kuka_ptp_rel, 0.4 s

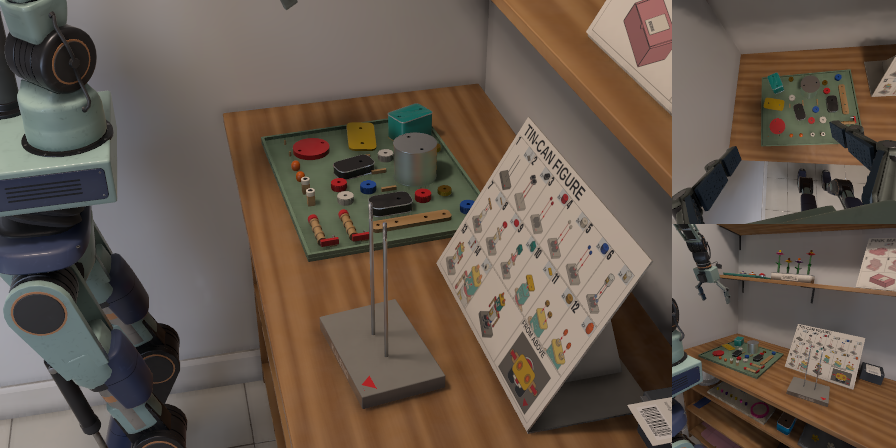R joints -39 -7 -7 122 -12 42 25, 414 201 380, 40 11 -91, 26 -97 0, 138. Torso joints 415. Base. Camera 224 -1551 1012, 13 83 -54, 98 -18 -4

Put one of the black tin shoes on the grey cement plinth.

PTP_REL {A1 0.27, A2 0.08, A3 0.23, A4 -0.07, A5 0.07, A6 -0.01, A7 -0.08}
SET_torso({t1 -31.3})
SET_base({forward 0.1, left 0.0, turn_left 0.08})
